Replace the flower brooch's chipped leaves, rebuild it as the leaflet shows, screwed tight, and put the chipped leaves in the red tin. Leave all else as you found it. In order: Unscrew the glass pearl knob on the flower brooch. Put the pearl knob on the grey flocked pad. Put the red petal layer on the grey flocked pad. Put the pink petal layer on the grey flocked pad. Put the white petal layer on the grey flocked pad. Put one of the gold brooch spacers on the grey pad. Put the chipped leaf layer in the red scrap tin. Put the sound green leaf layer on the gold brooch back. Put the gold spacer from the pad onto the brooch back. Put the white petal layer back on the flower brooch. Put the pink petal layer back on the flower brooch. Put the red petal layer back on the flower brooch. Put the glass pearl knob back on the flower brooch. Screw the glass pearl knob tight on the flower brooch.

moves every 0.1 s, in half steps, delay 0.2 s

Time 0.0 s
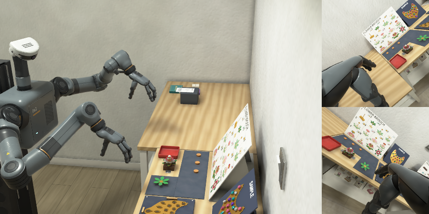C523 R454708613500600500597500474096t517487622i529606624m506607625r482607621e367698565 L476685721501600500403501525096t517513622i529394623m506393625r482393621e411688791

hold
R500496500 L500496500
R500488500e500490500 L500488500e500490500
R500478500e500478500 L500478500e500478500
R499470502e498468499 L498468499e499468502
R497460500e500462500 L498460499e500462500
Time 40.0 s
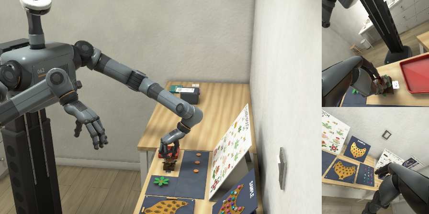C523 R441656550500600500584500445096t517487622i529606623m506607625r482607621e339645547 L510728651500600500597500525019t517471624i525435625m506436624r487460566e472659710

Lt500494499i499505499m500504500
Lt500493499i499506499m500505500
Li499505500m500505500
Lt500496500i500504500m500505500
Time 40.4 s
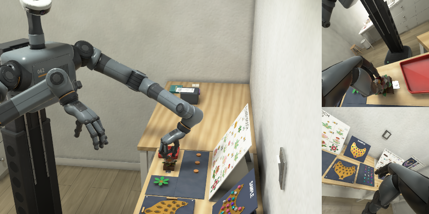C523 R441656550500600500584500445096t517487622i529606623m506607625r482607621e339645547 L510728650500600500597500525018t517471624i525436625m506437624r487460566e472659710

Lt500497500i500504500m500505500
Lt500502500i500505500m500500499
Lt500498499i500501500m500501499
Lt500493498i500501499m500502499r500500498
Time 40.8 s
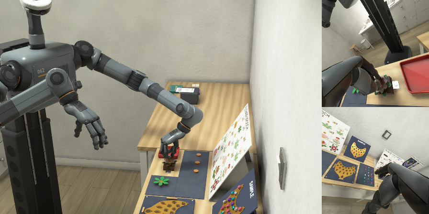C523 R441656550500600500584500445096t517487622i529606623m506607625r482607621e339645547 L510728650500600500597500525007t517465624i525442625m506442625r487460566e472659710

L500502500500490500500t500494498i500499499r500500497
L498502499500464500500i500501500
L498502499500436500500t501496499i500502499r500500497
L497502500501408498500m500503499r500500497
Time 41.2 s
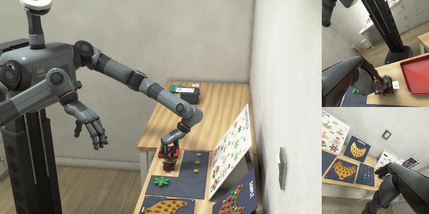C523 R441656550500600500584500445096t517487622i529606623m506607625r482607621e339645547 L510728650500600500596500528006t517465623i525442624m506442625r487460565e472659711

L497500500501390498500t501495499e461518610
L497500500498384499500t501494499r500499498
L497500500498384499500i500502500r500499498
L497498498498392499500e432536567
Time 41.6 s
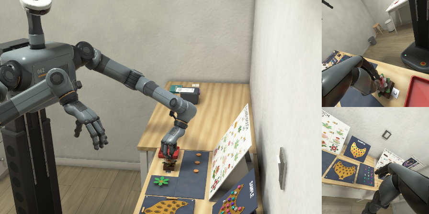C523 R441656550500600500584500445096t517487622i529606623m506607625r482607621e339645547 L509728650500600502559498580006t517465623i524442624m506442625r487460561e466663729

L497498498498398499500
L498498496500396497500i500503499r500499498e428558517
L499498494500394497500
L498498496500390497500
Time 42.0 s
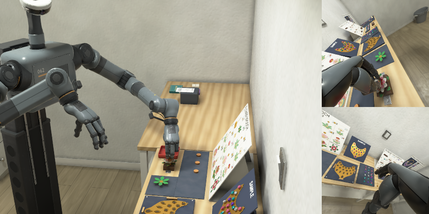C523 R441656550500600500584500445096t517487622i529606623m506607625r482607621e339645547 L509727650499600501480499598005t517464623i525442625m506442625r487459559e453670744

L500500497502386497500
L502500497502382497500
L504500495502382497500
L502500497504382498500
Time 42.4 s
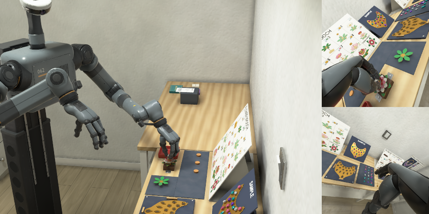C523 R441656550500600500584500445096t517487622i529606623m506607625r482607621e339645547 L509727650499600500414499551005t517464623i524442625m506442625r487458558e438685737

L502500497504382498500e496514379
L504500498504382498500e515496383
L503500500504384498500
L500500500503402500500
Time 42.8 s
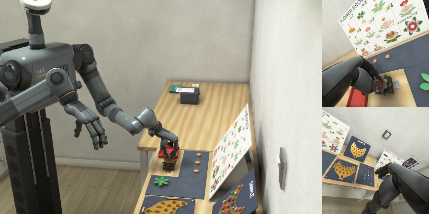C523 R441656550500600500584500445096t517487622i529606623m506607625r482607621e339645547 L510727650499600499407499464005t517464623i524442625m506442625r487458558e432693712

L500500500504424501500
L500496500504454501500
L500494500
L499494502
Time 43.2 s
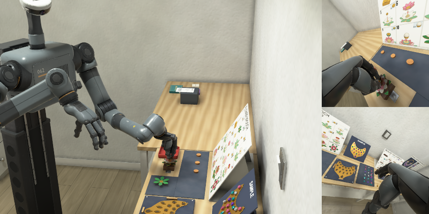C523 R441656550500600500584500445096t517487622i529606623m506607625r482607621e339645547 L511728650500600499456499410005t517464623i524442624m506442625r487458558e435689691

L500494500
L500496500500500500500
hold
hold
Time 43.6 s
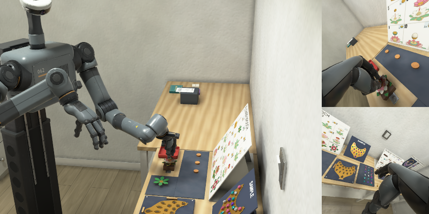C523 R441656550500600500584500445096t517487622i529606623m506607625r482607621e339645547 L510726650500600500463500407005t517464623i524442624m506442625r487458558e436688688

hold
L500496500
L500494500
L498494499500508500500
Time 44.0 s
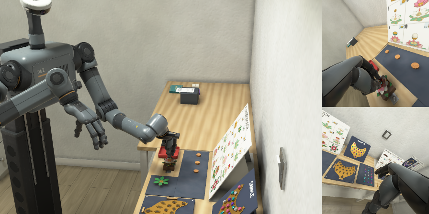C523 R441656550500600500584500445096t517487622i529606623m506607625r482607621e339645547 L511726650500600500463500407005t517464623i524442624m506442625r487458558e436688688

L500496500500518500500
L502498501500542500500e496514546
L501500498500566500500
L507502487499578502500
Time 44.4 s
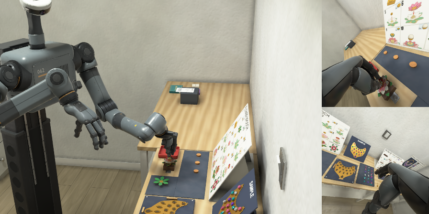C523 R441656550500600500584500445096t517487622i529606623m506607625r482607621e339645547 L511725650500600500453500412005t517464623i524442624m506442625r487458558e436689690

L517500473497580500500
L528502454497564500500
L536508437500542500500
L541520429500520500500e541474460
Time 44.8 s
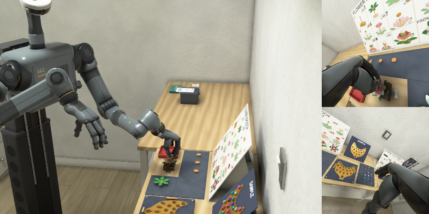C523 R441656550500600500584500445096t517487622i529606623m506607625r482607621e339645547 L513725646500600500413500451005t517464623i524442624m506442625r487458558e436691703

L541534429e545468451
L534540443t499495498m500503498e540468458
L525540462e525474466
L514534481e511484481
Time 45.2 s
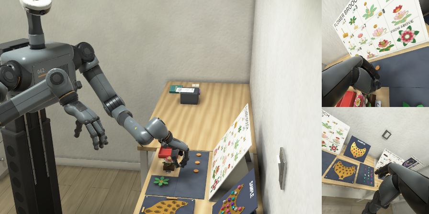C523 R441656550500600500584500445096t517487622i529606623m506607625r482607621e339645547 L522731631499600501407500464005t517464623i524442624m506442625r487458558e444686696

L504524495e505494496
R500500503 L502512501e504498505
R500500500 L500504500498500499500e500500503
hold
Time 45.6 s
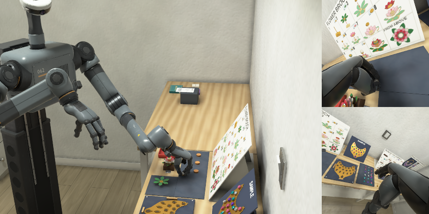C523 R441656550500600500584500445096t517487622i529606623m506607625r482607621e339645547 L524737627499600501407500464005t516464623i524442624m506442624r487458558e448682691

hold
hold
L500502500
L500506500
L500506500
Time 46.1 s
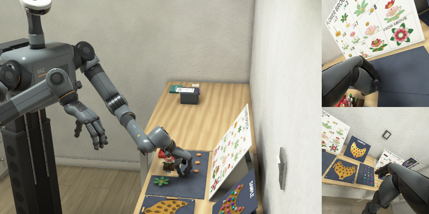C523 R441656550500600500584500445096t517487622i529606623m506607625r482607621e339645547 L524738627500600500407500464005t516464623i524442624m506442624r487458558e448682692

L500506500t501495499m500503499
L500506500
L500506500
hold
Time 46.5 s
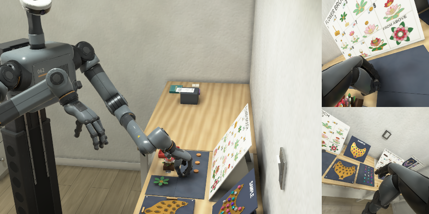C523 R441656550500600500584500445096t517487622i529606623m506607625r482607621e339645547 L524739627500600500407500464005t516464623i524442624m506442624r487458558e448682691

L500500500
hold
hold
hold
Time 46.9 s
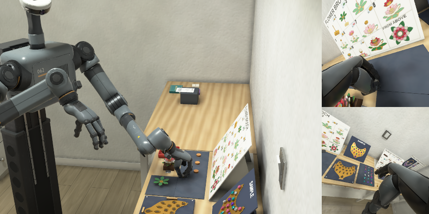C523 R441656550500600500584500445096t517487622i529606623m506607625r482607621e339645547 L524739627500600500407500464005t517464623i524442624m506442624r487458558e448682691

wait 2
L500500503t501497499i500501499m500502499
Lt500499500i500501500m500501500
Lt500501500i500499500m500499500
L500500500t499502500i500498500m500498500
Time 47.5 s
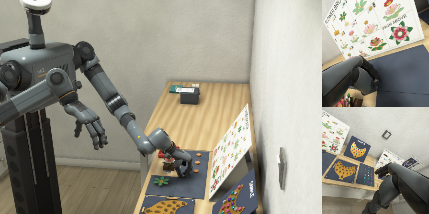C523 R441656550500600500584500445096t517487622i529606623m506607625r482607621e339645547 L524739627500600500407500464005t517464623i524442624m506442624r487458558e448682691

Lt500503500i500497500m500497500
Lt500503500i500497500m500497500
Lt500507500i500495500m500494500r500501503
Lt500507500r500501505
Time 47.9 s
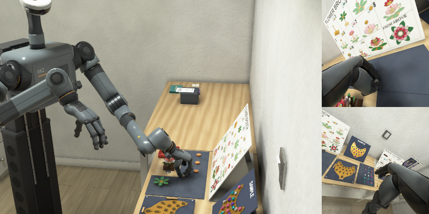C523 R441656550500600500584500445096t517487622i529606623m506607625r482607621e339645547 L524739627500600500407500464009t517466623i525440624m506440625r487458558e448682691

Lt500507500i500497500r500501505
Lt500503500r500501505
Lt500499500r500501504
Li500499500
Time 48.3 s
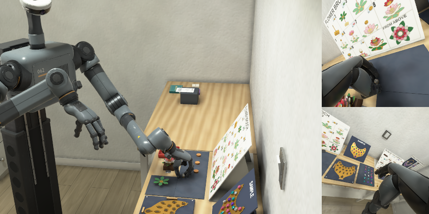C523 R441656550500600500584500445096t517487622i529606623m506607625r482607621e339645547 L524739627500600500407500464021t517473623i525435624m506435625r487459562e448682691

Lr500500502
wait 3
L500502500
L500504500
L500500500
hold
hold
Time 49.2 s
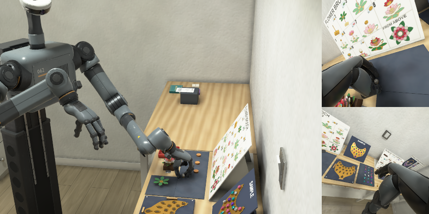C523 R441656550500600500584500445096t517487622i529606623m506607625r482607621e339645547 L524739627500600500407500464021t517472623i525434624m506435625r487460567e448682691

hold
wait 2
L500486500
L500472500
L500470500
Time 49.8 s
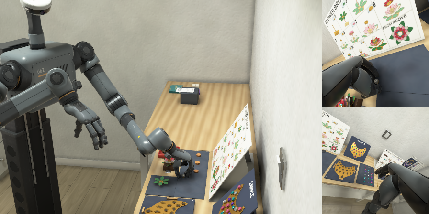C523 R441656550500600500584500445096t517487622i529606623m506607625r482607621e339645547 L524739627500600500407500464021t517472623i525434624m506435625r487460567e448682691

L500478500
L500488500
L500496500
hold
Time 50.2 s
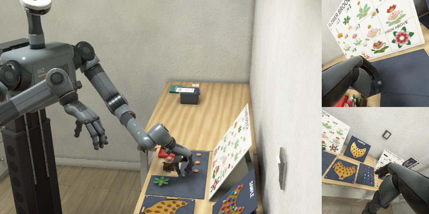C523 R441656550500600500584500445096t517487622i529606623m506607625r482607621e339645547 L524734627500600500407500464021t517472623i525434624m506435625r487460567e448682692

hold
Lt500501501i500498501m500501500
Lt500509502i501488503m500508494
Lt499524502i502474503m500520477
Lt500534499i503469500m500521460
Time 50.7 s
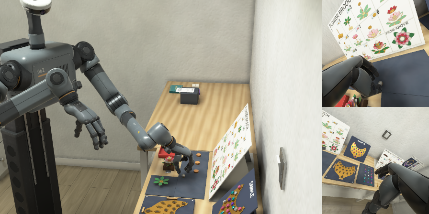C523 R441656550500600500584500445096t517487622i529606623m506607625r482607621e339645547 L524733627500600500407500464022t517473624i525433625m506435624r487460567e448682692

Lt501532496i503473496m500512463
Lt501520496m500501476
Lm500500489
Lm500500495
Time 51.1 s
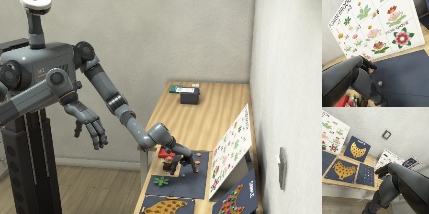C523 R441656550500600500584500445096t517487622i529606623m506607625r482607621e339645547 L524733627500600500407500464062t517507623i528400625m506457583r487460567e448682692

Lm500501497
L500494500t500495502i500505501
L500482500t500489502i499511501m500500499
L499476502i499510500
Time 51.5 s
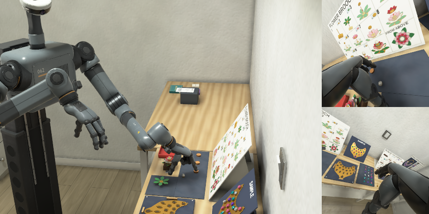C523 R441656550500600500584500445096t517487622i529606623m506607625r482607621e339645547 L524733627500600500407500464070t517513622i529396624m506456576r487460567e448682692

L498480503500504500500t499490500i499508499
L496486505500508500500t500491496i500507493
L496494509500512500500t500489491i499511487
L493498513500516500500t500488485i499511485
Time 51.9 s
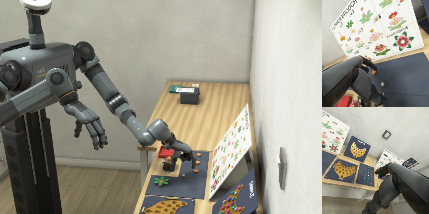C523 R441656550500600500584500445096t517487622i529606623m506607625r482607621e339645547 L524729627500600500406500466051t517500624i528409625m506456575r487460567e449682693

L492500514500520500500t500489487i499509489
L490500517500524500500t500499500i500501500
L489500519500526500500t500497500i500503498m500500497r500500498
L489500522502528501500t500497498i500502499m500499500r500500501
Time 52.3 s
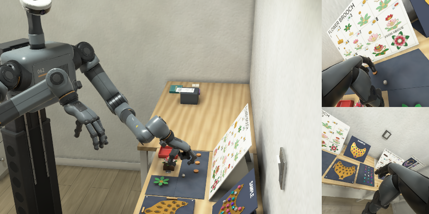C523 R441656550500600500584500445096t517487622i529606623m506607625r482607621e339645547 L522728630500600500402500479029t517485609i527423609m506456575r487460567e448684699

L488502523499532502500t500499498i500500499m500499500r500499500
L488502523499534502500t500502498i500501500m500500502r500500501
L487500525499534502500t500501499e500496559
L485500524499534502500t500499499i500504498m500501500r500500499
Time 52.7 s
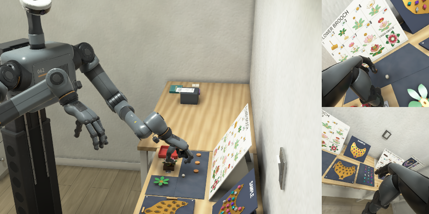C523 R441656550500600500584500445096t517487622i529606623m506607625r482607621e339645547 L520729635500600500400500502027t517484610i527424610m506455574r487459567e446686710

L484500526500536500500t500499498i500500499r500501500
L487498525500536500500t500501500i500501500r500501500
L487500525499536502500t500498500i500502500m500500498r500500499
L487500525499534502500t500498499i500499500m500500501r500499500
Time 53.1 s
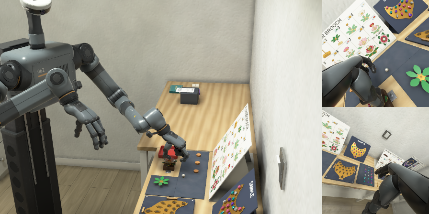C523 R441656550500600500584500445096t517487622i529606623m506607625r482607621e339645547 L517728640500600501404500529026t517484608i526426608m506456575r487460566e445685723

L487500525500532500500t500498499i500498500m500500501
L489500522500530500500r500500501
L490500520499528502500
L492498519499526502500
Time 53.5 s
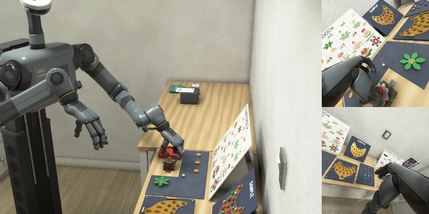C523 R441656550500600500584500445096t517487622i529606623m506607625r482607621e339645547 L514728645500600501415500553025t517482608i527426609m506457575r487459566e445682734

L491500516499522502500
L492500514500518500500
L495500511500514500500
L495504506499510502500
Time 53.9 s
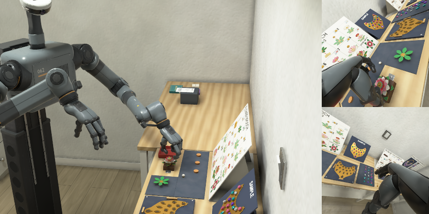C523 R441656550500600500584500445096t517487622i529606623m506607625r482607621e339645547 L512728649500600500426500568025t517482608i527425609m506457575r487460567e446678742

L496510505
L499516502500502500500
L500522500
L500518500
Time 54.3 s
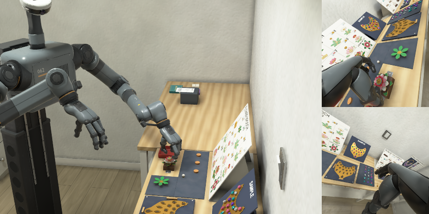C523 R441656550500600500584500445096t517487622i529606623m506607625r482607621e339645547 L511730650500600500431500572025t517482608i527425609m506457575r487460567e446676744

hold
hold
L499500502
hold
L502500501500506500500
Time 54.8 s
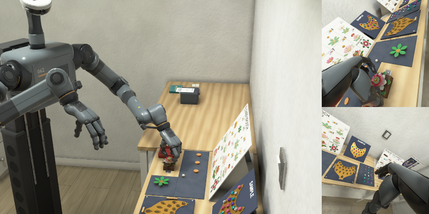C523 R441656550500600500584500445096t517487622i529606623m506607625r482607621e339645547 L511733650500600500431500572025t517482608i527425609m506457575r487460567e445677744

L502500501500516500500
L502500501500516500500
L502498501500508500500
hold
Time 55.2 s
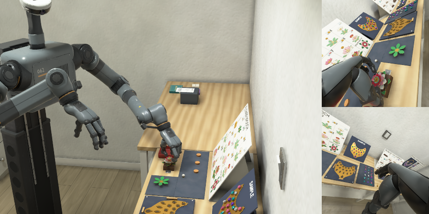C523 R441656550500600500584500445096t517487622i529606623m506607625r482607621e339645547 L511733651500600500435500576025t517482608i527425609m506456575r487460567e446675744

hold
hold
Lt500495500i500505500
hold
hold
